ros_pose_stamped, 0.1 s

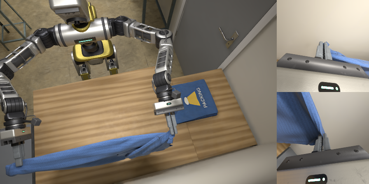R 708 -271 521, 96 -2 -27, 27 0 96, 4. L 724 303 530, 97 -1 -25, -1 -100 -1, 3. Base. Camera 804 125 1223, -36 11 -93, 22 97 3
right_pose: {position: {x: 0.7079, y: -0.2714, z: 0.5209}, orientation: {x: 0.567, y: 0.561, z: 0.421, w: 0.432}}
right_gripper: {position: 0.0044}
left_pose: {position: {x: 0.7242, y: 0.3025, z: 0.5303}, orientation: {x: -0.791, y: 0.007, z: -0.611, w: 0.000}}
left_gripper: {position: 0.0032}
base: {forward: 0.0000, left: 0.0000, turn_left: 0.000}

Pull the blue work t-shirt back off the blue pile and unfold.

right_pose: {position: {x: 0.7340, y: -0.2698, z: 0.5137}, orientation: {x: 0.560, y: 0.560, z: 0.428, w: 0.436}}
right_gripper: {position: 0.0000}
left_pose: {position: {x: 0.7438, y: 0.3053, z: 0.5241}, orientation: {x: -0.788, y: 0.004, z: -0.616, w: 0.004}}
left_gripper: {position: 0.0020}
base: {forward: -0.0001, left: 0.0000, turn_left: 0.000}
